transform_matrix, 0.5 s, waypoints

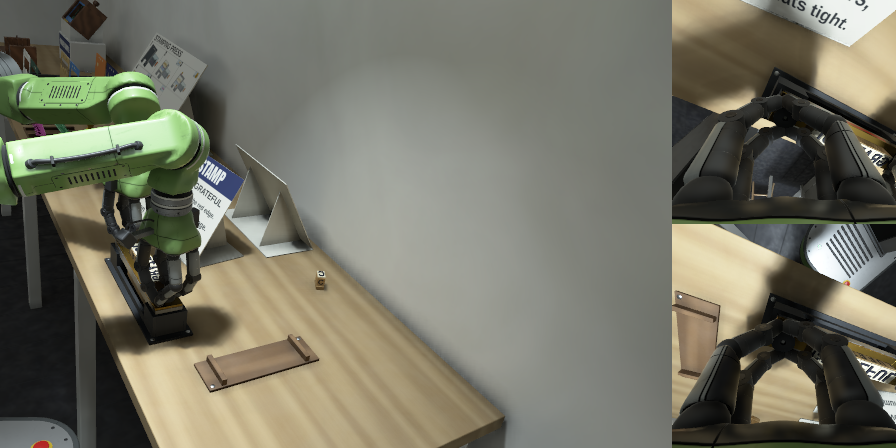R 411 -123 70, 0 0 -100, -71 71 0, 0, tips 19 -6 145, 18 5 145, -18 6 146, -18 -6 145. L 333 61 69, 0 0 -100, 75 -66 0, 0, tips 20 4 146, 18 -7 146, -18 -2 144, -18 5 145. Base. Camera 442 -907 600, 25 87 -43, 97 -19 18
right matrix: -0.707 -0.707 -0.001 0.411 -0.707 0.707 -0.004 -0.123 0.003 -0.003 -1.000 0.070; gripper: 0.000; thumb: 0.019 -0.006 0.145; index: 0.018 0.005 0.145; middle: -0.018 0.006 0.146; ring: -0.018 -0.006 0.145
left matrix: 0.662 0.750 -0.003 0.333 0.750 -0.662 0.001 0.061 -0.001 -0.002 -1.000 0.069; gripper: 0.000; thumb: 0.020 0.004 0.146; index: 0.018 -0.007 0.146; middle: -0.018 -0.002 0.144; ring: -0.018 0.005 0.145
base: 0.000 0.000 0.000

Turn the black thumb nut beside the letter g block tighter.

right matrix: -0.917 0.400 -0.005 0.411 0.400 0.917 -0.002 -0.123 0.003 -0.004 -1.000 0.071; thumb: 0.019 0.005 0.140; index: 0.018 -0.012 0.136; middle: -0.018 -0.013 0.136; ring: -0.018 0.012 0.136
left matrix: 0.957 -0.292 0.000 0.333 -0.292 -0.957 0.002 0.061 -0.001 -0.002 -1.000 0.070; thumb: 0.019 -0.008 0.140; index: 0.018 0.011 0.137; middle: -0.018 0.011 0.136; ring: -0.018 -0.010 0.137
